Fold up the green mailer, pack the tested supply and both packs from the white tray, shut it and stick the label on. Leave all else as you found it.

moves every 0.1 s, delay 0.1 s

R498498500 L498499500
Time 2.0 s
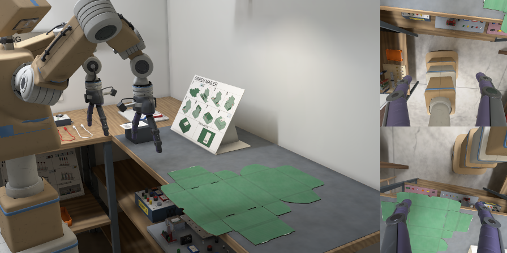C517 R464606555500600500440500580126t500426646i500574647e445511509 L411617625500600500560500420126t500575646i500426647e380535666

R498495500 L498496500
R498489500e499488503 L498489500e500491499
R498482500e499478505 L498482501e500484499
R499481501e500477505 L498481501e501483499
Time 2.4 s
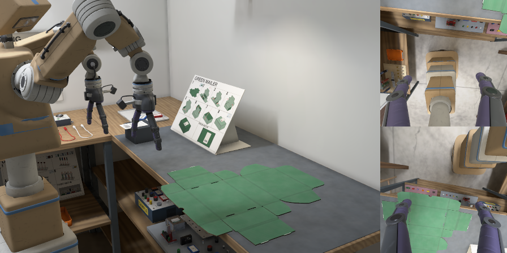C517 R464603555500600500440500580126t500426646i500574647e444509509 L411613625500600500560500420126t500575646i500426647e379534666

R499486501e501485504 L498487500e501488499
Re501494502 L499494500e501496498
hold
hold
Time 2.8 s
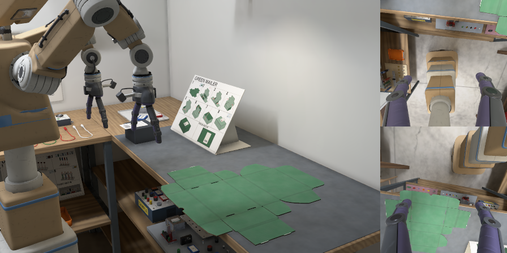C517 R465599555500600500440500580126t500426646i500574647e444502510 L411609625500600500560500420126t500575646i500426647e380528666

hold
hold
R498498500 B501497499
B502490498
B504480496
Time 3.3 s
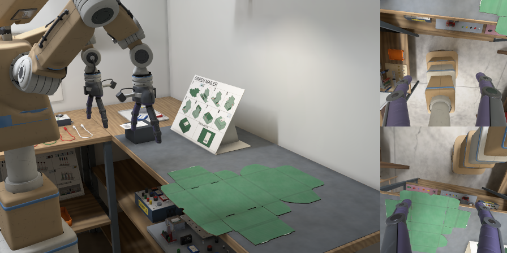C517 R465599555500600500440500580126t500426646i500574647e444502510 L411609625500600500560500420126t500575646i500426647e380528666

B506471493
B507462491
B509454489
B511447488
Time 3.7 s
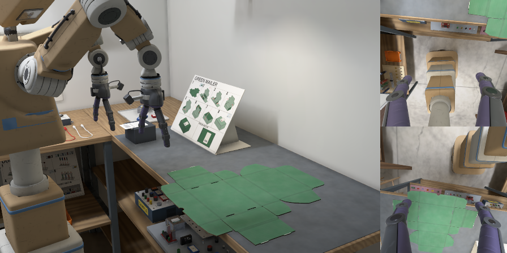C517 R473599544500600500442500581126t500426646i500574647e452502499 L421609615500600500558500419126t500575646i500426647e391528656

B511441486
B512437485
B513434485
B513432484
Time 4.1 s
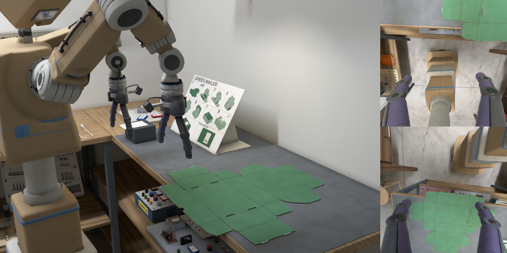C517 R490599522500600500445500584126t500426646i500574647e466502478 L441609595500600500555500416126t500575646i500426647e412528638

B513433484
B513434485
B512436486
B511440486
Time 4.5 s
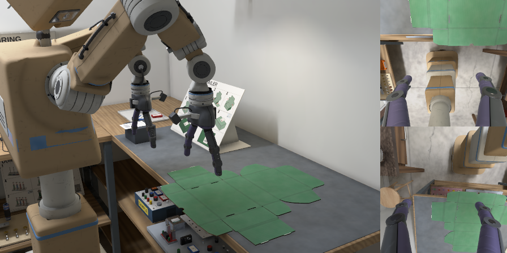C517 R508599495500600500449499586126t500426646i500574647e483502453 L463609571500600500551500414126t500575646i500426647e436528615

B510447487
B509453489
B508461491
B506469493
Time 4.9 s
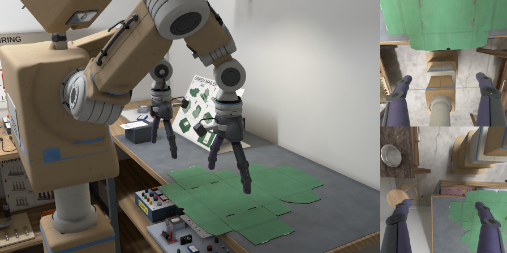C517 R522599472500600501452499588126t500426646i500574647e495502432 L480609549500600500547500412126t500575646i500426647e454528596

B504478495
B502488497
hold
hold
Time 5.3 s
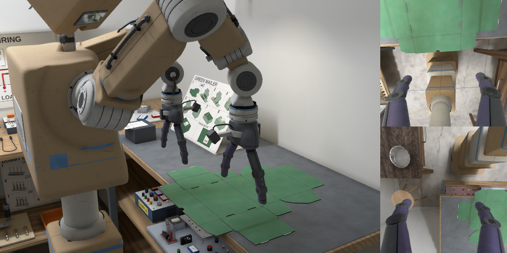C517 R528599463500600500454499589126t500426646i500574647e500502422 L486609541500600500546500411126t500575646i500426647e462528587

hold
hold
hold
hold
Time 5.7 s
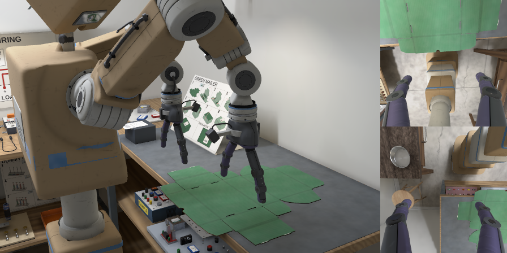C517 R528599463500600500454500589126t500426646i500574647e500502422 L486609541500600500546500411126t500575646i500426647e462528586

hold
hold
hold
R501498499501500499500
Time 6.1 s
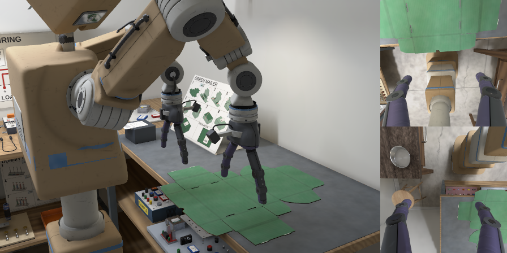C517 R528599463500600500454500589126t500426646i500574647e500502422 L486609541500600500546500411126t500575646i500426647e462528586

R505497496503499499500
R508496493505498498500
R511496491507497496500
R514496489509496495500e490512477
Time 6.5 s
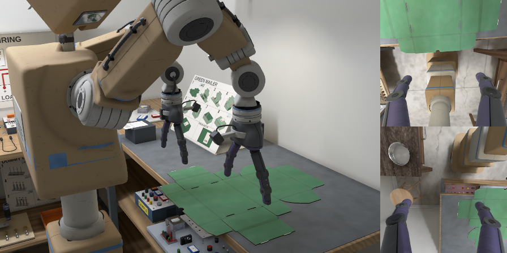C517 R530599461501600505453496588126t500426646i500574647e499504418 L486609541500600500546500411126t500575646i500426647e462528586

R517497487511494494500
R518500486512493493500
R517505487512491493500
R517511490513488491500
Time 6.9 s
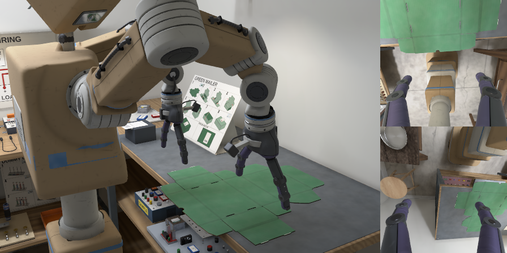C517 R538598456508597522445486582126t500426646i500574647e494512405 L486609541500600500546500411126t500575646i500426647e462528586

R517516495514486490500e495547474
R515522503514483488500e499553479
R513528514513479487500e506555488
R512531527512475485500e514559498
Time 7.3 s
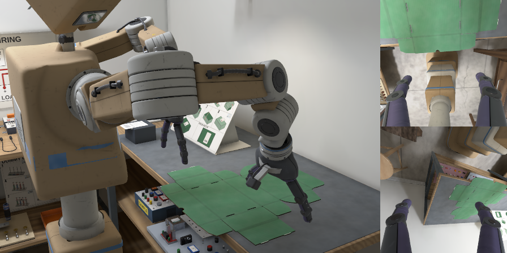C517 R547607456514587547423479560126t500426646i500574647e492538393 L486609541500600500546500411126t500575646i500426647e462528587

R511532540510472483500e520559507
R509530554509468480500e528552517
R505526563507465479500e532545528
R504520573504461475500e539535539
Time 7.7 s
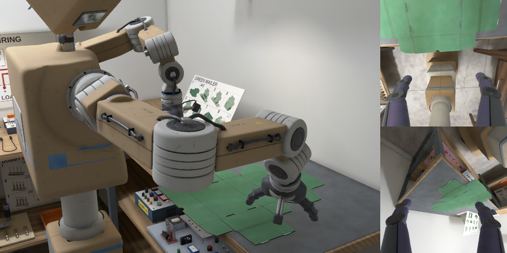C517 R551620472509576564403491525126t500426646i500574647e499556396 L486609541500600500546500411126t500575646i500426647e462528587

R500516575502460473500e540523546
R499509574500458470500e539510551
R498503569498458468500e536500554
R499499561495459467500e531490555
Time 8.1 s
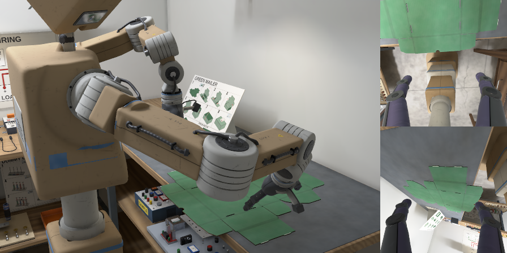C517 R552627504496572570411530464126t500426646i500574647e516567416 L486609541500600500546500411126t500575646i500426647e462528587

R500495553493460466500e527480555
R504491544492462466500e520473551
R509488535490464466500e516471550
R513486527489468468500e510470545
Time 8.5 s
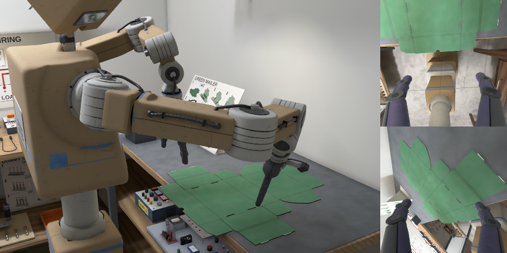C517 R553626528494580560471556422126t500426646i500574647e528559440 L486609541500600500546500411126t500575646i500426647e462528586

R515484520488472471500e505469540
R517482514488476474500e501470534
R516482510489480478500e498474530
R514484506491485482500e497480522
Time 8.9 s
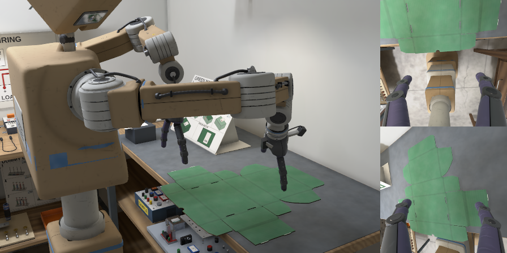C517 R561620537510589544536538415126t500426646i500574647e529543460 L486609541500600500546500411126t500575646i500426647e462528586

R511486504493489486500
R506490503495493491500
R502494502498497496500
hold
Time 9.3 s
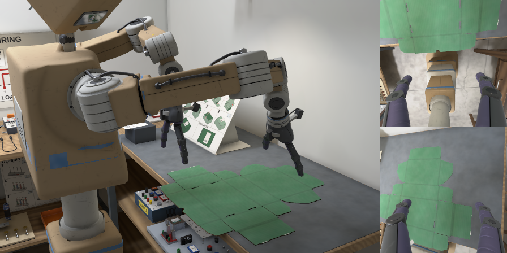C517 R566615539520590539554523419126t500426646i500574647e528538464 L486609541500600500546500411126t500575646i500426647e462528586

hold
hold
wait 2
R496498500
hold
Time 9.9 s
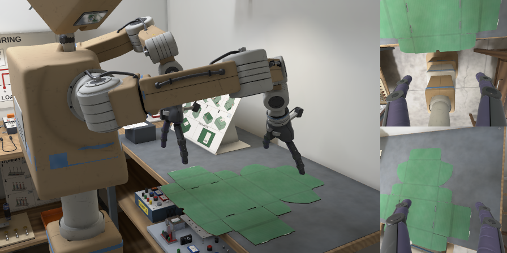C517 R566615539520590539555523419126t500426646i500574647e528538464 L486609541500600500546500411126t500575646i500426647e462528586

hold
R498498500
hold
Rt500503500i500497500 Lt500497500i500504500
R498502500t500512500i500488500 L499500503500497500500t500488500i500512500
R498508500 L501501506500494499500t500488500i500512500e499498505
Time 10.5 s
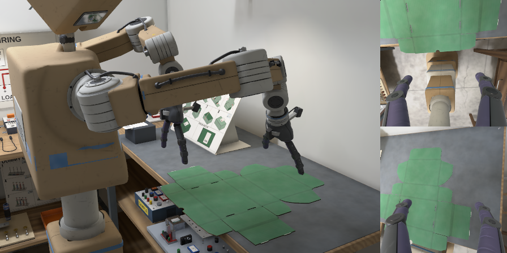C517 R566615539520590539555523419126t500427646i500572647e528538463 L486609541500600500546500411126t500573646i500428647e462528586

R498518501t500510500i500489500 L503502511499488498500t500489500i500511500e498495509
R498527501t500507500i500490500 L505503517499482497500t500493500i500511500e496492514
R499531500t500506500i500489500 L508506523498475496500t500494500i500511500e495492517
R499530500t500505500i500489500 L511507528498469496500t500495500i500511500e494494521
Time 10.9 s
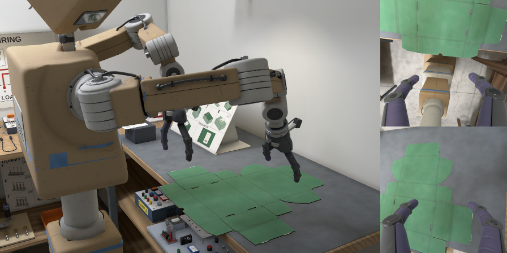C517 R566625539520590539555523419100t500441647i500557647e529542464 L489611547503600500565498424099t500559646i500443647e461526590

R498524500t500506500i500489500 L511508531497466496500t500494500i500511500e495499523
R498515500t500507500i500489500 L512508531497466495500t500493500i500511500e496505526
R498507500t500508500i500489500 L512509532496465495500t500492500i500511500e496510527
Rt500508500i500489500 L511509531495465495500t500492500i500512500
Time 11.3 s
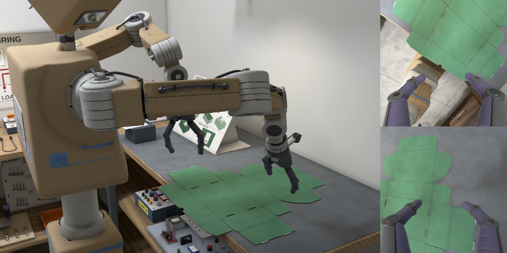C517 R566634539520590539555523419076t500450646i500543647e529549466 L495616562511599498595489471076t500550646i500458647e458527603

Rt500508500i500488500 L512508532495464495500t500492500i500512500
Rt500508500i500494500 L512509532494465495500t500492500i500505500
Rt500508500i500495500 L512509532493465495500t500492500i500505500
Rt500510500i500496500 L512509531493466496500t500489500i500503500
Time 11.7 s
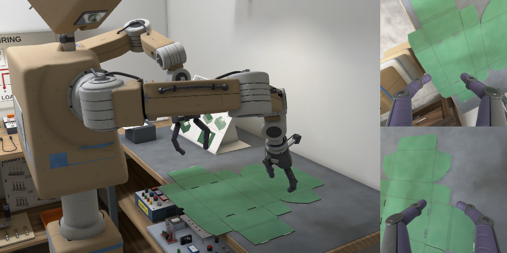C517 R566635539520590539555523419059t500458646i500534647e529550465 L501620574518598497597483519058t500542646i500467647e455532612

Rt500501499i500496499 L512509531493466496500t500499499i500505499
R498498500t500510498i500482496 L512509531492466496500t500490498i500518496
Rt500503499i500498499 L512508532491465495500t500497499i500503499
Rt500514498i500484496 L512508531490466495500t500486498i500515496
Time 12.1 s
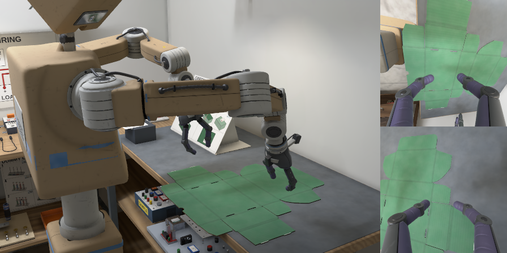C517 R566634539520590539555523419041t500466645i500524645e529550465 L507624588525597497573483567040t500533645i500477645e451539622

Rt500501501i500508502 L512509531489466496500t500499501i500491502
Rt500500501 L512509532489466496500
L513509531488466496500
L512509530488467496500
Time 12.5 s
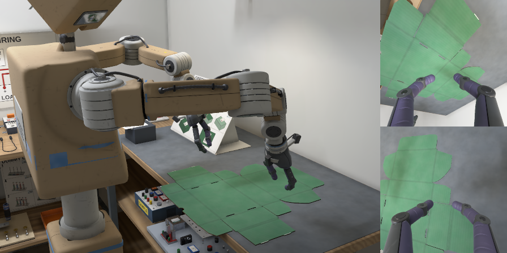C517 R566634539520590539555523419040t500470646i500527647e529550465 L512629601533594496529494595040t500529646i500473646e446546630

L512509531487467495500
L512508530487469495500
L510507526488472496500
L508505520490478497500
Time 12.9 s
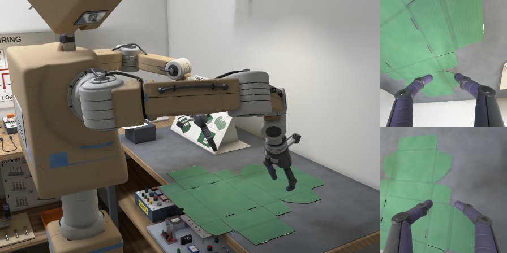C517 R566634539520590539555523419043t500470646i500530647e529549465 L518633615540591496481513597044t500530646i500470647e441554635

L505503514493484498500
L503501509496490498500
L501500504498495499500
hold
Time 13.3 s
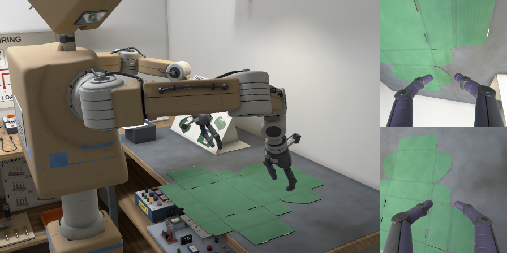C517 R566634539520590539555523419043t500470646i500530647e529549465 L521635621543590496461522589044t500530646i500470647e439557636

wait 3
L498498499
R499499499 L498497498
L498497498
hold
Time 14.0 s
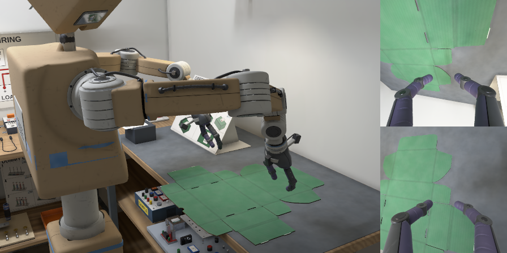C517 R566634539520590539555523419043t500470646i500530647e529550465 L521635621543590496461523589044t500530646i500470647e439558636

R499498499
hold
R499500499 L498500500
R498505500 L498505500
R498513501 L498513501
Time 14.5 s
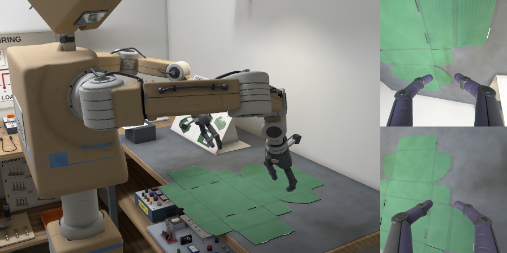C517 R566636539520590539555523419043t500470646i500530647e529550466 L520636621543590496461523589044t500530646i500470647e439558636

R498522502 L498522502
R497530502 L497530503
R498531502 L498531502
R498528500500500499500 L498527501
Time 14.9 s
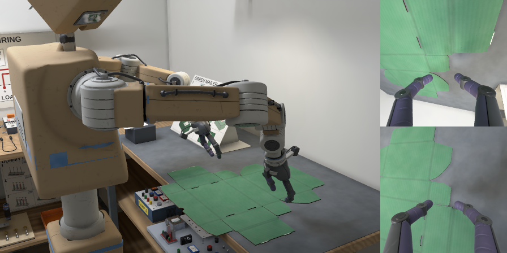C517 R566646540520590539555523419043t500470646i500530647e529556468 L520646622543590496461523589044t500530646i500470647e439563635

R498521499 L498520500
R499515499 L498516499
R499511499 L498512499
R498509499 L499509499
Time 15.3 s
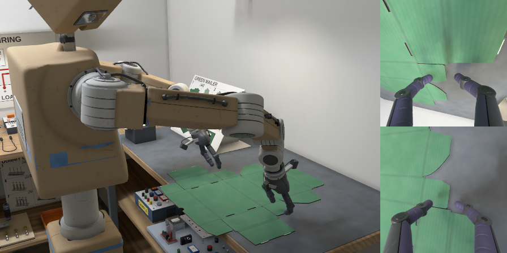C517 R566655540520590539555522419043t500470646i500530647e527563471 L520655622543590496461523589044t500530646i500470647e439569633

R499506499 L499506499
R498503499 L498503499
R498501499
Lt500501500
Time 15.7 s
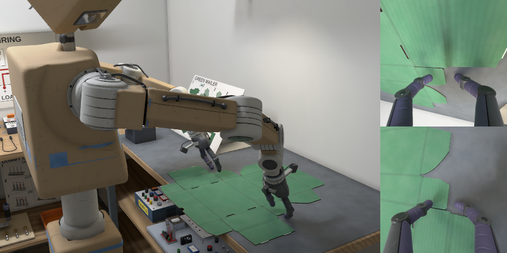C517 R566658540521590539555522419043t500470646i500529646e527565472 L520658622544590496461522589043t500529646i500470647e439571632

Ri500501500
hold
R497501498 L497500498
R491502495 L492502495t500502501e499499501
R485503491 L486503491
R479503488i500503501 L479503488t500503501
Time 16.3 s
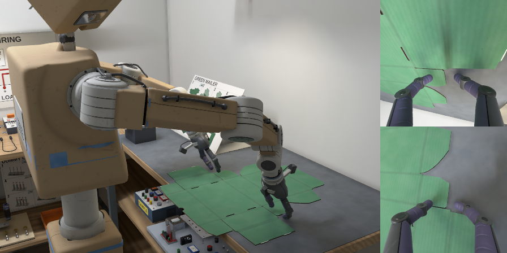C517 R564658539521590539555522419041t500470646i500528646e527565471 L519658621544590497461522589043t500529646i500470647e439571633

R476502485 L475503486
R474502484i500505502 L474503485t500504501
R476502485i500506502 L475503485
R478502486i500507502 L477503486t500505501
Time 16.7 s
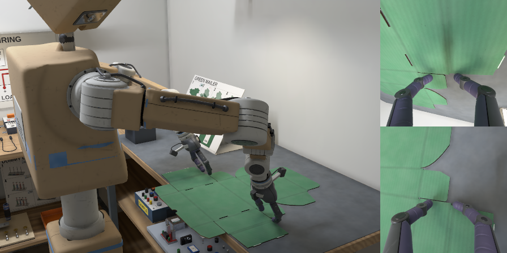C517 R555658534522590539555522419040t500470646i500527645e528564463 L510658615544590497461522590042t500529646i500470647e433571637

R481502488i500507502 L480503488
R485502490i500508503 L484503491t500505501
R488501491 L488502493
R494497494i500509503 L492498497
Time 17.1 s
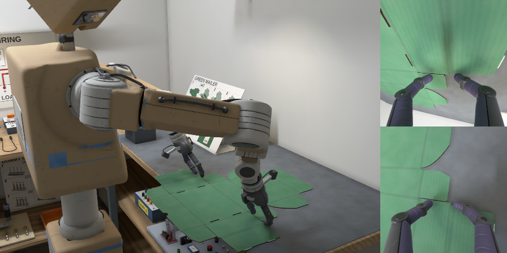C517 R549658530522590539555522419041t500470646i500528646e529563457 L503658611544590497461522590043t500530646i500470647e429572639

R499491496 L496491501t500505502
R501481498i500508501 L499480502499500500500t500504501
R500473500i500500499 L500473500t500499500
R498473499i500496498 L499473499t500497499e503483503
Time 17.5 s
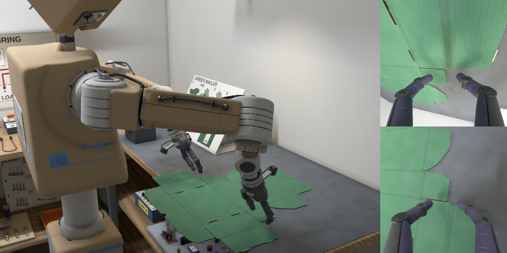C517 R548653528521590539555522419049t500470646i500536648e529561455 L502653611544590496461523589048t500534647i500470647e428570641

R498477499i500495498 L499477499t500497499
R499486500i500496499 L499486499
Lt500499500
Lt500499500
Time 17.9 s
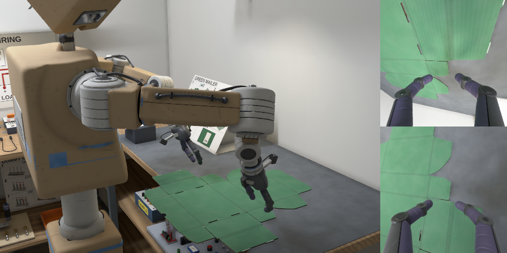C517 R548645529520590539555522419044t500470646i500531647e530555453 L502645611544590496461523589045t500531646i500470647e428564642

hold
Rt500499500i500501500
Rt500487502i500513502
Rt500462500i500538500
Rt500441488i500559489
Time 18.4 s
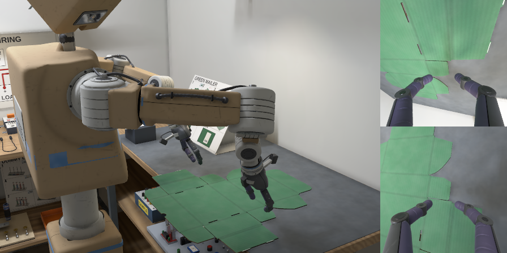C517 R548645529520590539555522419049t500467647i500532647e530555453 L502645611544590496461523589044t500531646i500470647e428564642

Rt500443479i500558481
Ri500540480
Rt500484488i500520487
Rt500494495
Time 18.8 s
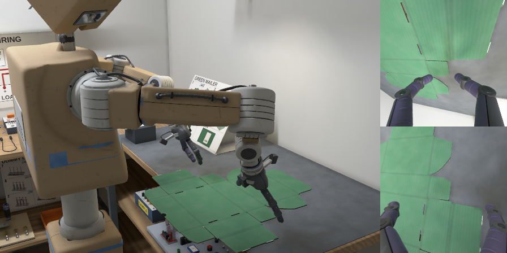C517 R548645529520590539555522419126t500407633i500594634e530555453 L502645611544590496461523589044t500531646i500470647e428564642

Rt500494494
hold
R498499500499500500500 L496499498499500499500t500507500i500493500
R493501505498500501500 L487498491494498496500t500508500i500492500
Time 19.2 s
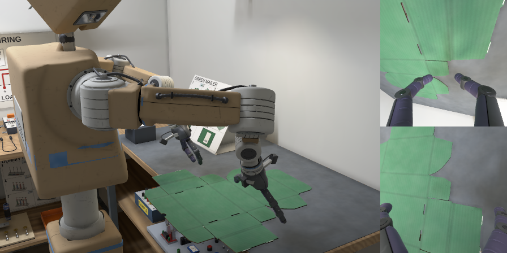C517 R548645529520590539555522419126t500399627i500601629e530555453 L502645611544590496461523589044t500531646i500470647e428564642

R486503512495501502500 L474498482488496492500
R476505520492502503500 L457498472480493488500t500503500
R469507526490502504500 L444497463473492485500
R467508528488502505500 L439496459469493484500
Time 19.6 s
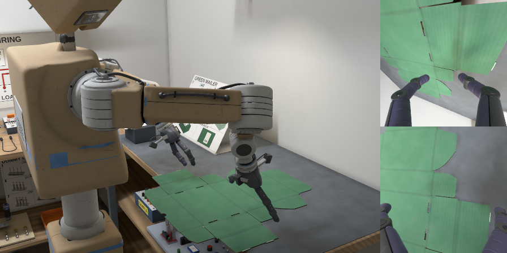C517 R543648533518593532553518417126t500398626i500601629e529556463 L492645603554583484459542581059t500538646i500463647e413569648

R467509529487502505500 L438496458466493485500e423514499
R467510529488502505500 L439496458466494486500e439510493
R469511527489502505500 L443497459467496487500
R475513520491501504500 L453502463472498489500
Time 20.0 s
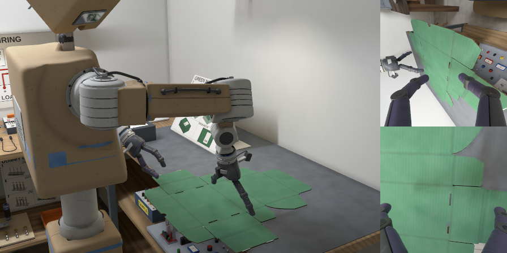C517 R528652546512598514549507413126t500398626i500601629e522558488 L467643584571556458465581547060t500538646i500462647e382576648

R483515514494501502500 L468510467478499491500
R491517507496500501500 L487521470487499495500
R497516501498500499500 L505529476495500498500
R499515498499500499500 L514529481
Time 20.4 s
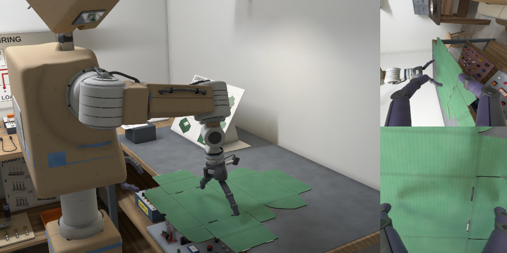C517 R520659552508600503548499412126t500398626i500601629e511563503 L454647570578531446475595518060t500538646i500462647e376587641

R500513498499500499500 L518525485
R500509499499500499500 L521516489
R499506499 L522509492
L522502495e518507497
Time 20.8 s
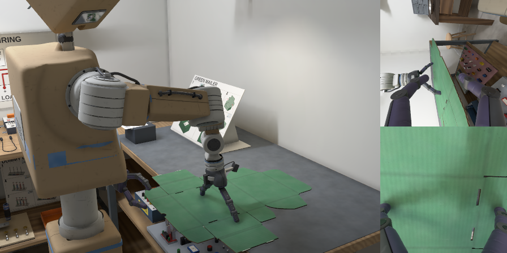C517 R520664552508600502548498412126t500398626i500602629e508567505 L461658563578530445476596517060t500538646i500462647e383598634

L521496496
L513488496502501500500
L504481496503502501500
L502477497505503502500
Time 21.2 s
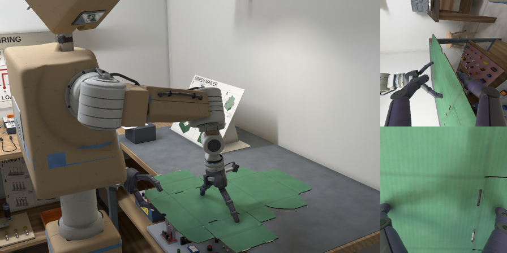C517 R520665552508600503548499412126t500398626i500602628e509567505 L470657562578530445476595518060t500538646i500462647e389600634

Rt500501500 L504475497507504502500
L506475498507505502500t500498500
L509474500508506502500t500496500
L513476502508507502500t500494500
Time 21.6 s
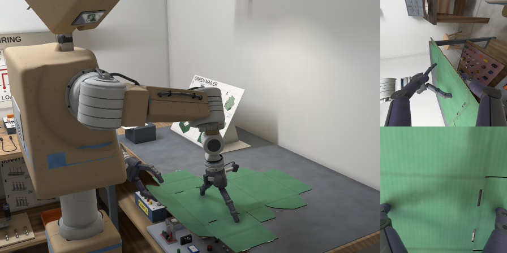C517 R520664553508600504548499412126t500399626i500603628e509567504 L471647561573539444474592529064t500543646i500462647e392592641

L517479504508507502500t500493499
L521482506509507503500t500492499
R499505496497500498500t500499500i500499501 L524485507509507503500t500491499e530478508
L525490509508507503500t500491499
